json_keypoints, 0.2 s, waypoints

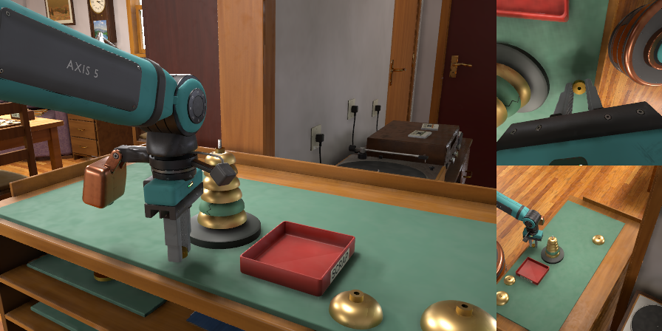R 605 34 35, 0 0 -100, -97 -23 0, 23. Camera 137 -337 341, 85 45 -28, 47 -89 -1
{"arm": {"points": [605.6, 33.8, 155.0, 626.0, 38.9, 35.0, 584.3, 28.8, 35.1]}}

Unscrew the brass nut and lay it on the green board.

{"arm": {"points": [604.4, 33.1, 145.1, 613.9, 36.0, 25.1, 594.4, 31.6, 25.1]}}
